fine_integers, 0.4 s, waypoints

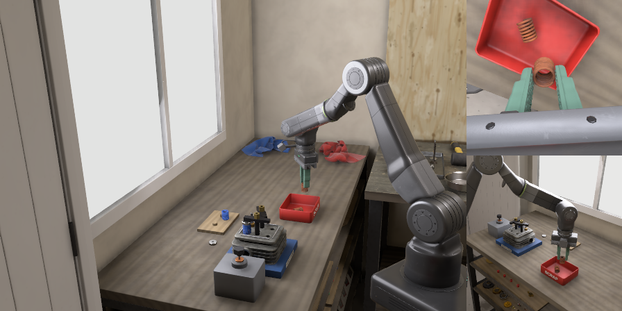R 619 -30 116, 0 0 -100, 93 -38 0, 25. Base. Camera -633 1105 785, 79 -52 -31, -56 -83 -4
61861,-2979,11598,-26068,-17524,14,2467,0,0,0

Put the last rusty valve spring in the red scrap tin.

61539,-2881,10097,-26072,-17524,19,0,7,5,0
